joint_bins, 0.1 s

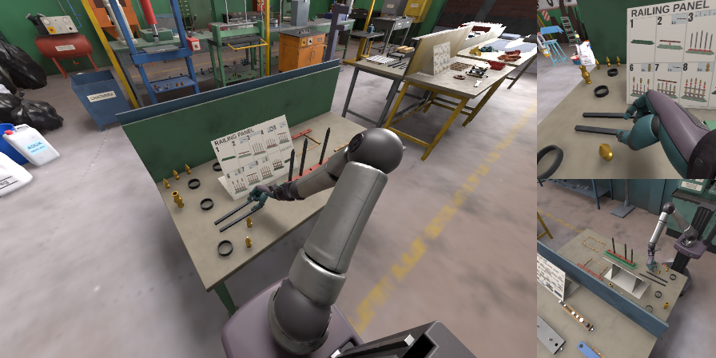R joints 65 49 32 112 -111 -34 90, 492 -93 78, 7 67 -74, 100 -4 6, 12, tips 15 28 124, 15 66 125, 6 44 75, -10 40 66, -21 39 60. Torso joints 624. Base. Head -31 45. Camera 11 110 752, 61 -36 -71, -52 -86 0

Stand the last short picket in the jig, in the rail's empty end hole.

122 130 126 125 124 127 132 33 128 128 128 128 128 128 128 128 128 128 128 128 128 128 128 128 128 128 128 128 128
